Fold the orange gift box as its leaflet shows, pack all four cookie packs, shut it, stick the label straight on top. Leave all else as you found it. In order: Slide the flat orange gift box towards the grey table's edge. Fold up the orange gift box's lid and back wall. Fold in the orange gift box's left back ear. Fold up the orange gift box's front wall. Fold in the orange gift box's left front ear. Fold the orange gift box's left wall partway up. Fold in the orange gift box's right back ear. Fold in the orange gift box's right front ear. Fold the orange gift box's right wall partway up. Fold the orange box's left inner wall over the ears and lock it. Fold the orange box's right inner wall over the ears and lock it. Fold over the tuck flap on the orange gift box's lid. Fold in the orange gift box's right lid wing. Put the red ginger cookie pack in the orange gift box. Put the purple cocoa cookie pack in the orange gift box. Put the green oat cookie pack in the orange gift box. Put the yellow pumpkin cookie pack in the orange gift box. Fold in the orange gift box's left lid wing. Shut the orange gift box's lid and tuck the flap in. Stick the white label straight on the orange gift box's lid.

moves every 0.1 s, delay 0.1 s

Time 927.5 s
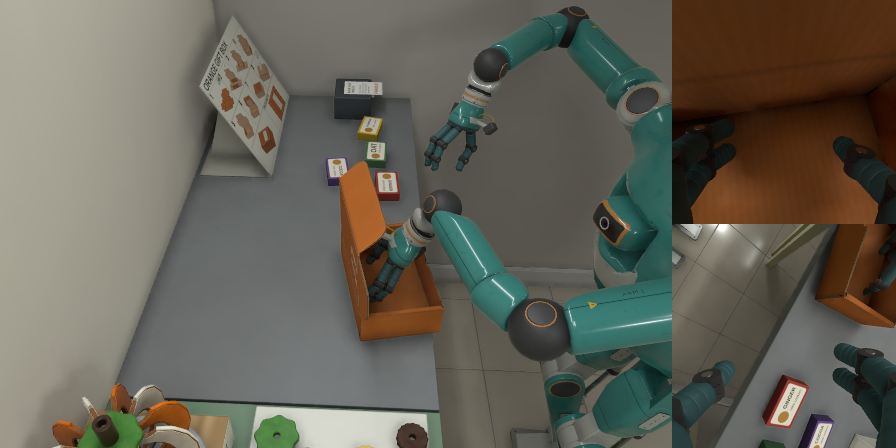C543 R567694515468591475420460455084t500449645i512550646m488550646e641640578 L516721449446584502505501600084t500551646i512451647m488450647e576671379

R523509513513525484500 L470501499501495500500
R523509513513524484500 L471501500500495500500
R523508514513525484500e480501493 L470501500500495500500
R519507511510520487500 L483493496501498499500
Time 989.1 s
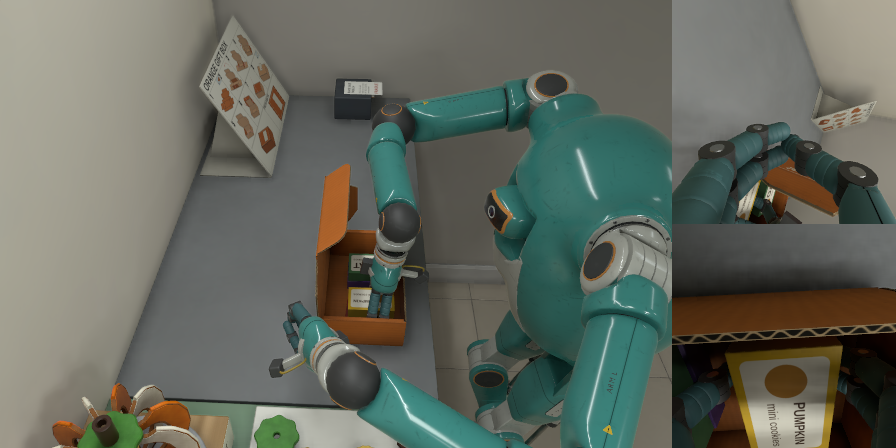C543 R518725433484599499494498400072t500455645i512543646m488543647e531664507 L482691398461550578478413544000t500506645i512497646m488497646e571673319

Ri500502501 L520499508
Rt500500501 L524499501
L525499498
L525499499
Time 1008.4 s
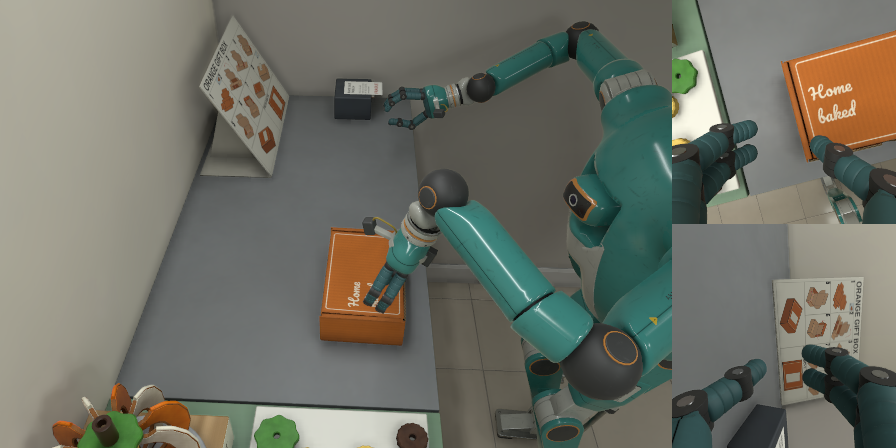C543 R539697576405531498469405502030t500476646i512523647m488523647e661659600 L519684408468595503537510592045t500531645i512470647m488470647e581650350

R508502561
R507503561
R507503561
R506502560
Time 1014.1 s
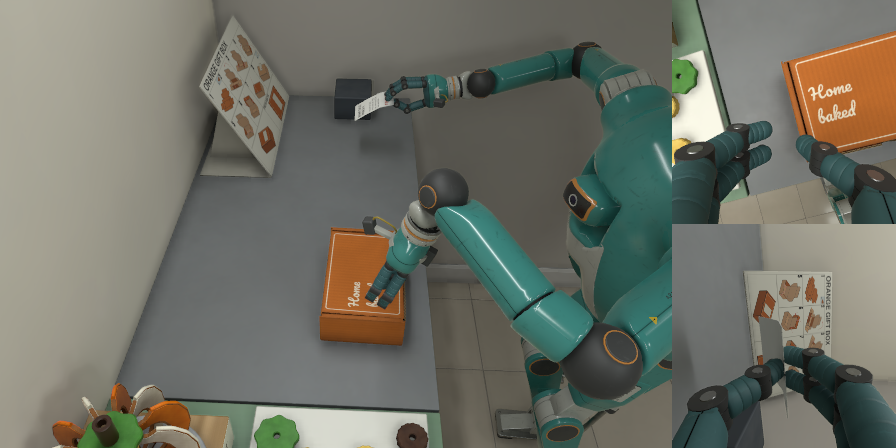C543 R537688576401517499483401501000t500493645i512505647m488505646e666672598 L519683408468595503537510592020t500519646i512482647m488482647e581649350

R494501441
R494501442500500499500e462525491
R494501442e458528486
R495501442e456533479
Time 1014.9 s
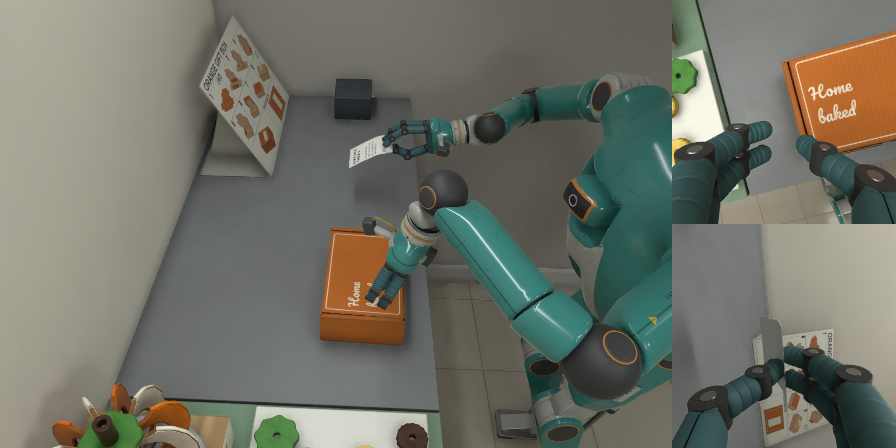C543 R532690525402517500483402501000t500493645i512505647m488505646e633699583 L519684408468595503537510592020t500519646i512482647m488482647e581650350

R495501442500501500500e459525450
R495502442e462521447
R495501442e466515446
R495502442e470511446
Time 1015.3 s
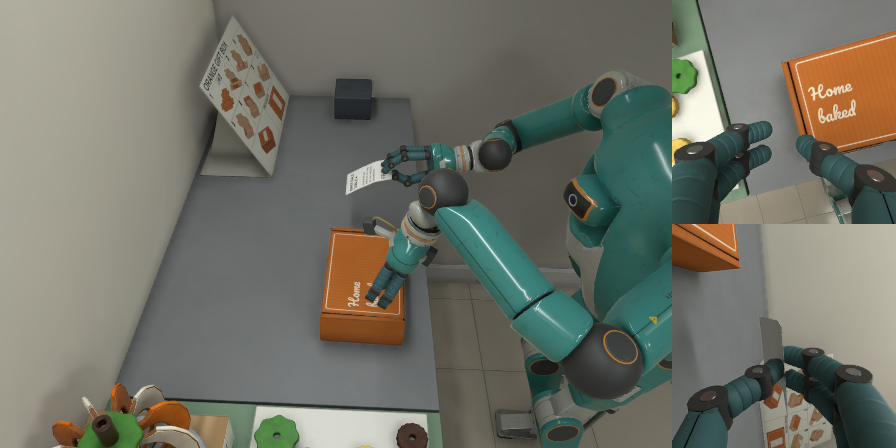C543 R530690500401517501483401501000t500493645i512505647m488505646e614711562 L519684408468595503537510592020t500519646i512482647m488482647e581649350

R495500442e474507445
R495501443500500499500e478503446
R495501444e481500448 L498500503
R495504450e486498455 L488503520
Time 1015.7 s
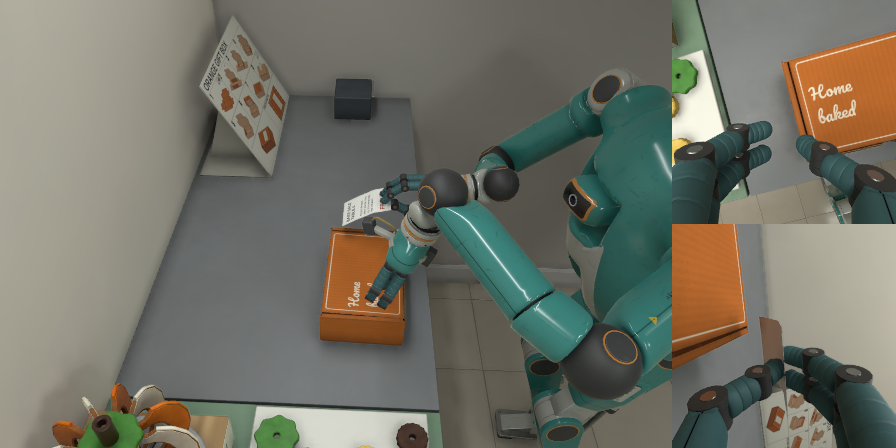C543 R527690475402517502483402501000t500493645i512505647m488505646e602714538 L519684408468595503537510592020t500519646i512482647m488482647e581649350

R495508459499500498500e491498463 L477506539
R493510469499500497500 L471506550
R494512476500499497500 L471506552
R496512482500499497500 L474507549
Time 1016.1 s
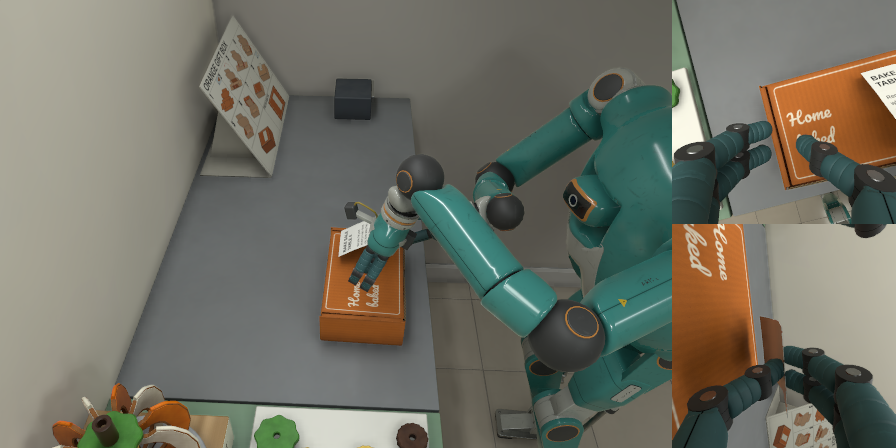C543 R525693457402520502480402502000t500493645i512505647m488505646e598713521 L510686422468595503537510592020t500519646i512482647m488482647e573651363

R499512488499500497500 L479509545
R502511493499500497500 L490513537
R504510498500500497500 L502517528
R503506499 L510520523
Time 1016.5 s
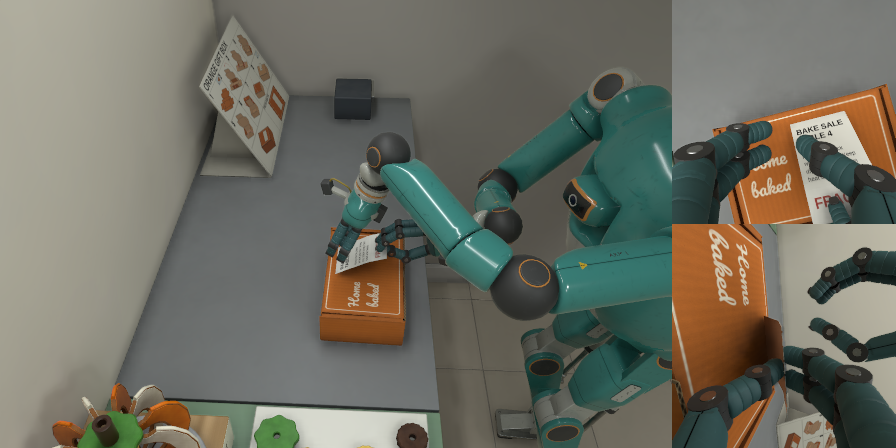C543 R524698451403524502476403503000t500493645i512505647m488505646e599714516 L502690441468595502537510592020t500519646i512482647m488482647e566651383

R501502500500499499500 L512520520
R500500500 L508513513
hold
hold
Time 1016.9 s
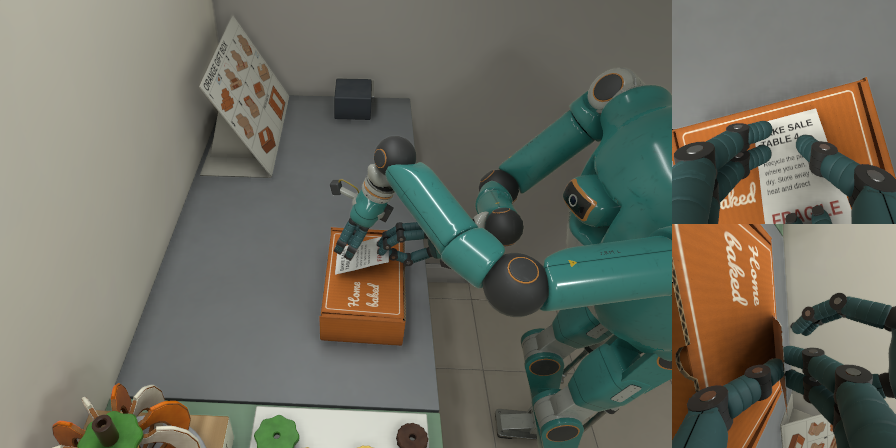C543 R525700451403526501474403502000t500493645i512505647m488505646e599714516 L506697449468595503537510592020t500519646i512482647m488482647e565655387

hold
hold
hold
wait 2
R500500500500501500500
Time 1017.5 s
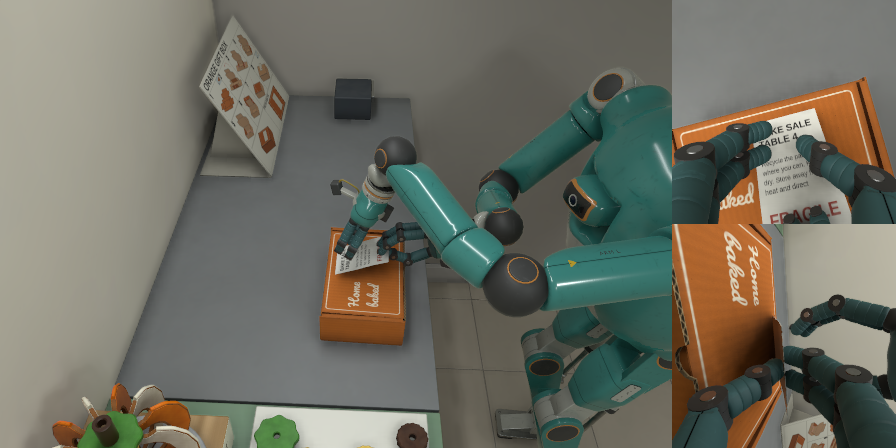C543 R525700451403526501474403502000t500493645i512505647m488505646e599714516 L506697449468595503537510592020t500519646i512482647m488482647e565656387

hold
R500500499 L500501500
L500503500
R500500499 L500509500
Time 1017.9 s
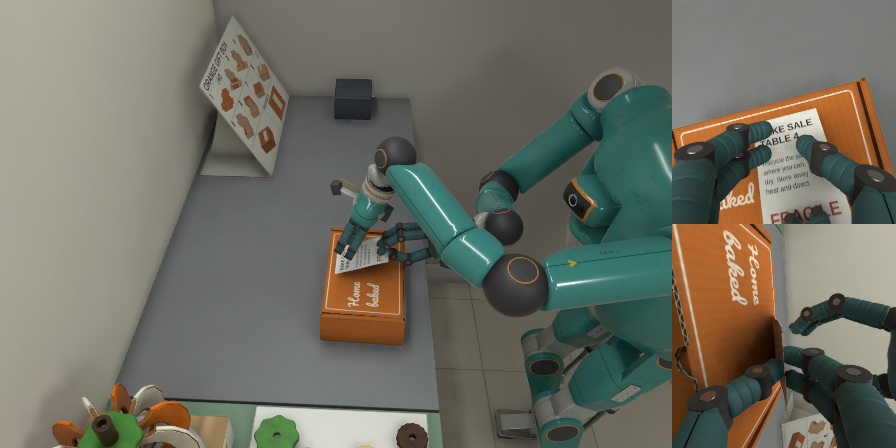C543 R525700451403526502474403503000t500493645i512505647m488505646e599714515 L506698449468595503537510592020t500519646i512482647m488482647e565656387

L501514500
L501515500
L501514500
R499501500 L501511500
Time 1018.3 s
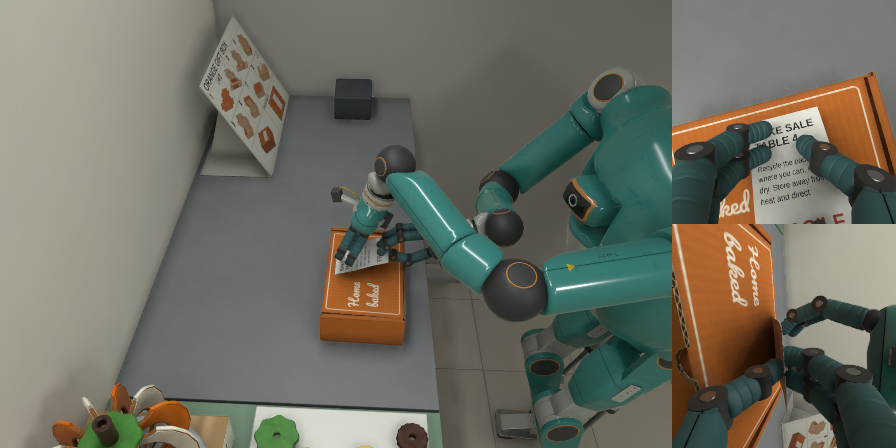C543 R525700450403526502474403503000t500493645i512505647m488505646e599714515 L506703449468595503537510592020t500519646i512482647m488482647e565658386

L501509501
L500507501
L500509500
L500509500500500499500m500501500
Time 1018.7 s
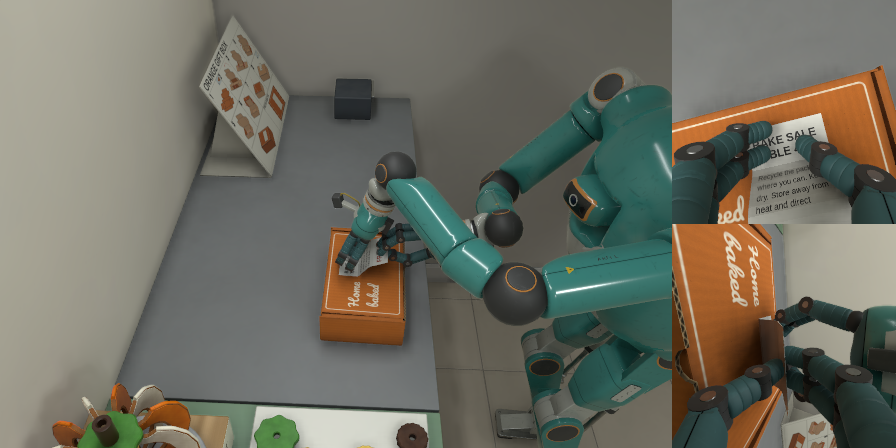C543 R525700450403526502474403503000t500493645i512505647m488505646e599714515 L506705449467594503537510592020t500518645i512482647m488481646e566660386

hold
hold
Lt500502501
R499500500500501500500 Lm500502501
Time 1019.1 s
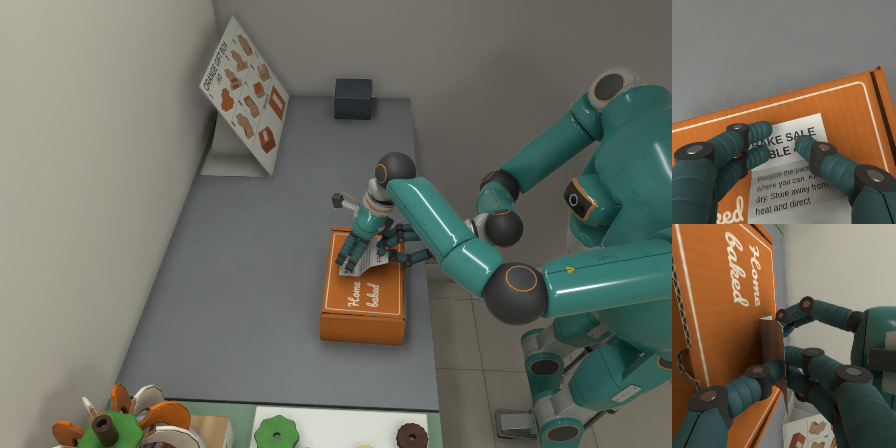C543 R525700450403526502474403503000t500493645i512505647m488505646e599714515 L506706449467594503537510592020t500518645i512482647m488481646e566660386

hold
Rt500505498i500495498m500495498 Lt500503501m500503501
Rt500499500i500499500m500499500 L500508500
Rt500498500i500502500m500502500
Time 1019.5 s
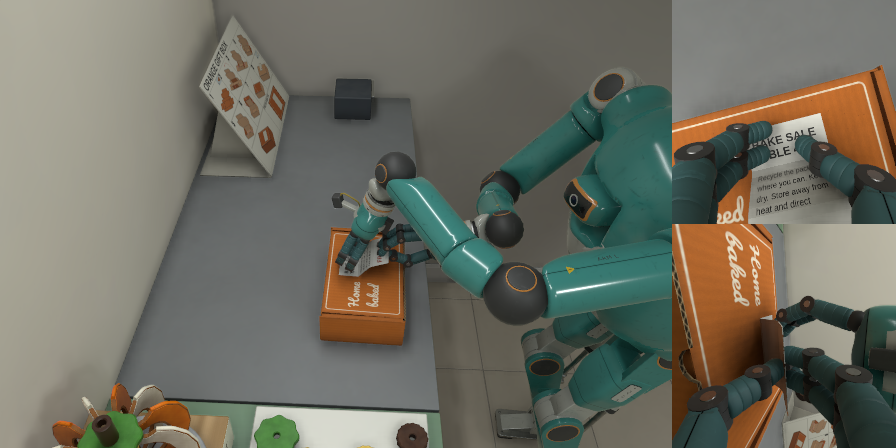C543 R525701450403526503474403503000t500493645i512505647m488506646e599714515 L506705449467594503537510592020t500518645i512482647m488481646e566660386

Rt500497500i500503500m500503500 L500508500
Rt500497500i500505500m500504500
Rt500492500i500509500m500508500
Rt500491500
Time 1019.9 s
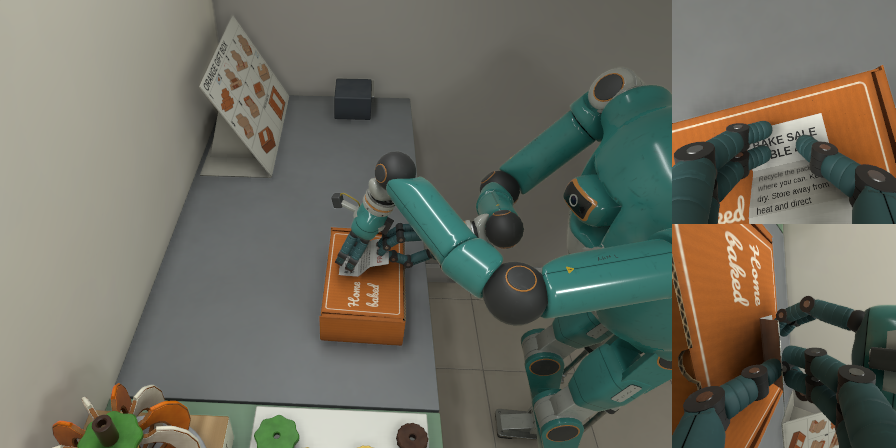C543 R525700450403526503474403503001t500490645i512508647m488508646e599714515 L506705449467595502537510592020t500519645i512482647m488482646e566660386

Rt500491500m500506500
R498500500t500493501 Lt500503501
hold
R498501500t500496501
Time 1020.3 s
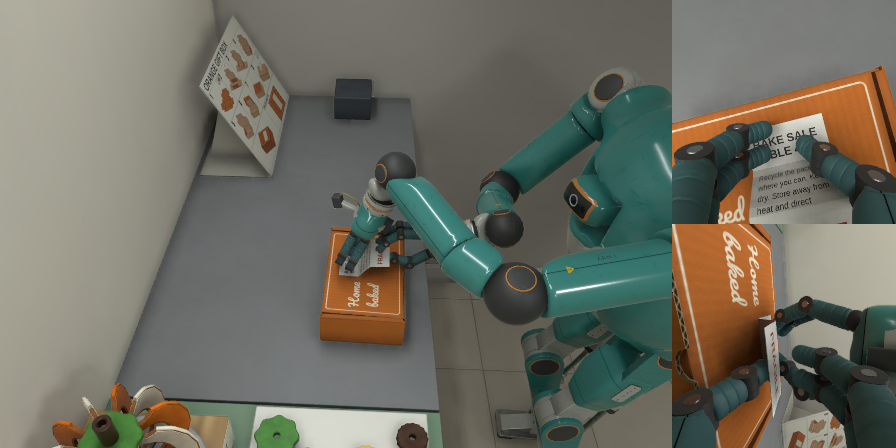C543 R525700451403526503474403503016t500482645i512515647m488515646e599714515 L506705449467594502537510592020t500519645i512482647m488482647e566660386

hold
R498502500
Rt500499501
R499502500
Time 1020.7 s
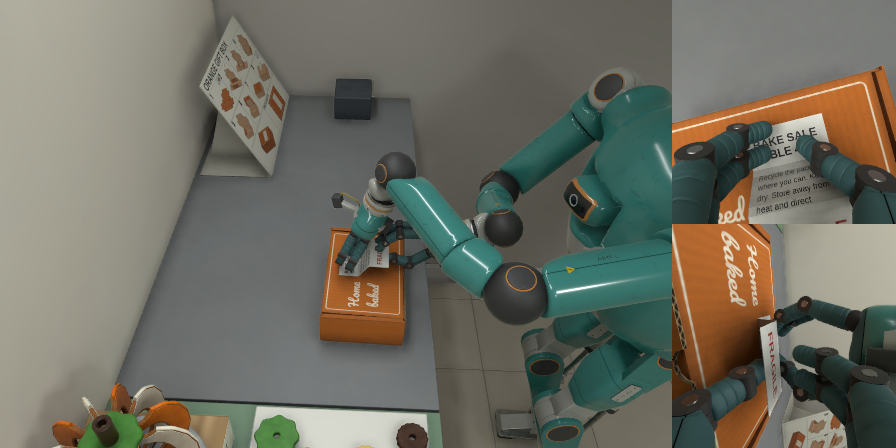C543 R525700451404526503474403503019t500480645i512515647m488515646e599714515 L506705449467594502537510592020t500519645i512482647m488482646e566660386

R505502499t500500501
R511502499e503502502
R514502499t500501500
R514501499500499500500t500502499 Lt500502502
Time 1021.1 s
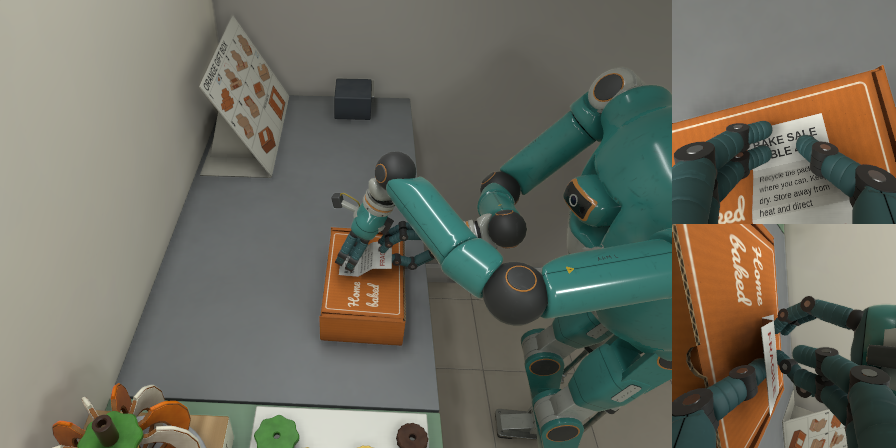C543 R527700450404526503474404503019t500479646i512515647m488515646e600715515 L506705449467594502537510592020t500519645i512482647m488482646e566660386

R515501500500496499500t500504499
R514502503501491499500
R514503506502482498500 Lt500503501
R514503509502475496500e502497554
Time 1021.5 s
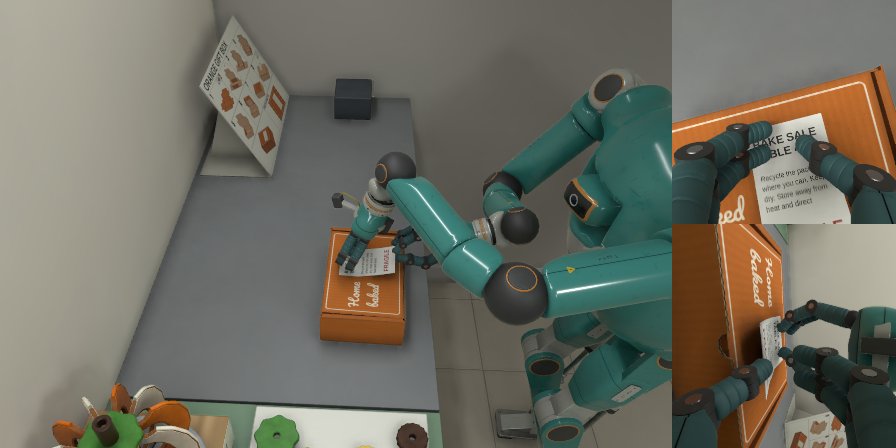C543 R534701450404527496473404500016t500482646i512515647m488515646e602717518 L506705449467594503537510592020t500519646i512482647m488482647e566660386

R515502511502471495500e501489563
R515503510502470495500e501482564
R515504509502471496500e502476561
R512508508502475496500e503473554
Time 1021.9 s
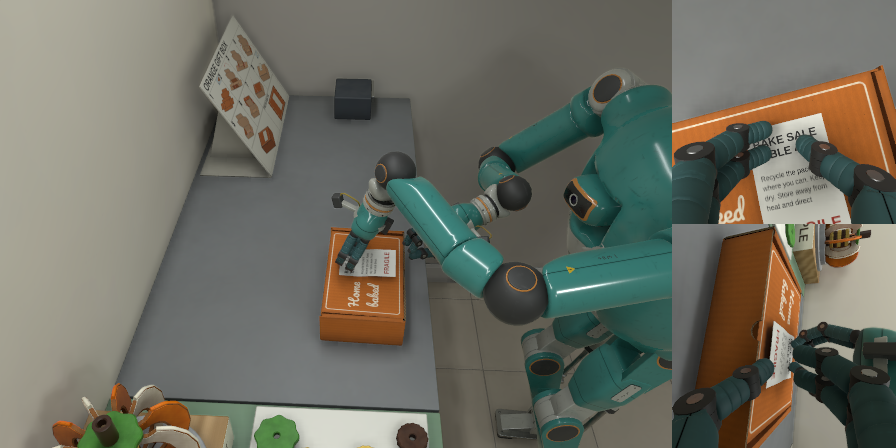C543 R541702453415534460470406485015t500483646i512515647m488515646e603713543 L506705449467594503537510592020t500519646i512482647m488482647e566660386

R506517506501484497500
R500525503500492499500 L500508500
R496530501 L500507500
R494527501 L501506500
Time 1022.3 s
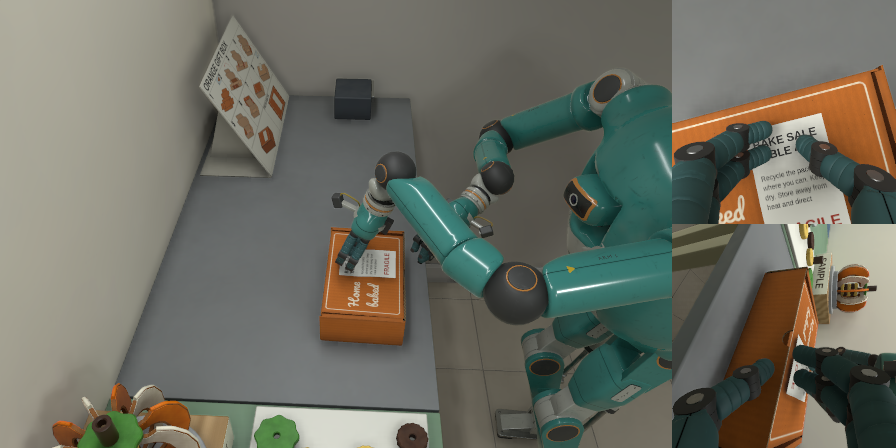C543 R545709455429537440471407476015t500483646i512515647m488515646e607707559 L506705449467594503537510592020t500519646i512482647m488482647e566659386

R492518501 L506506500
R491508500 L511506499
R493502500 L514506498m500501500
L515506498t500503500
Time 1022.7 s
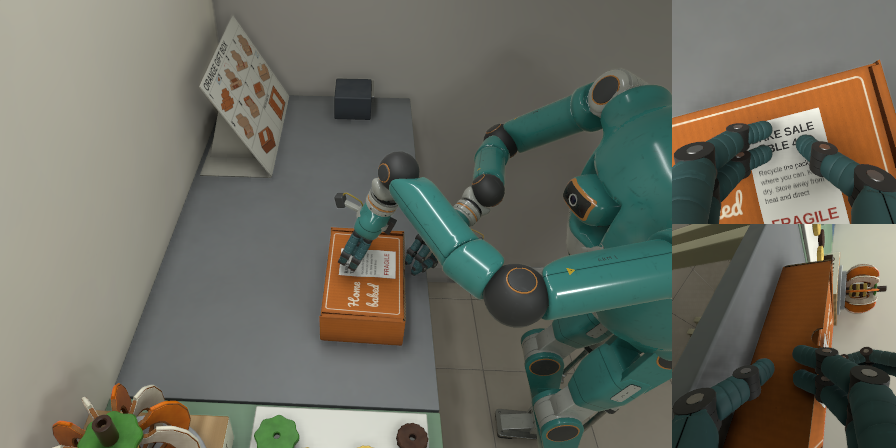C543 R542717455429537440472407476015t500483646i512515647m488514646e610709559 L508705449467594503537510592020t500519646i512482647m488483647e566660385

L515506498
Rm500503502 L514507498m500499500
L514506498e502508494
L515506499
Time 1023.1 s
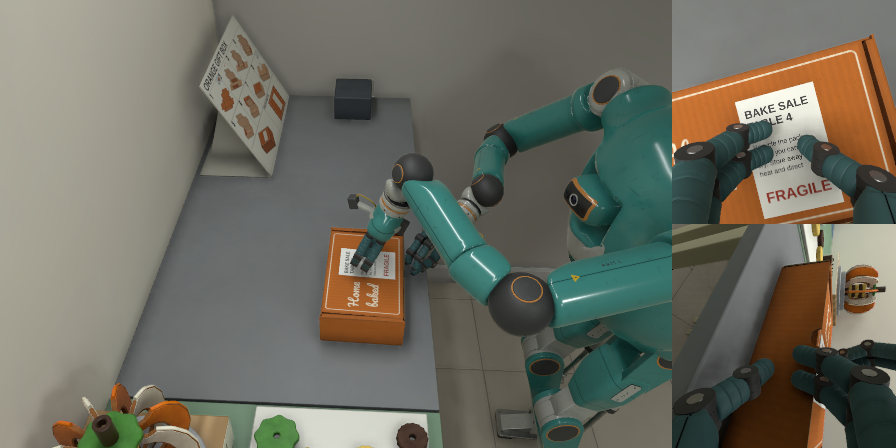C543 R542717455429537440472407476014t500483646i512515647m488513645e609709559 L514706449467594503537510592020t500520645i512482647m488484646e567660381

Rm500504503 L514506499
L514506498m500498501
Rm500505503 L514506498t500501501
L515506498
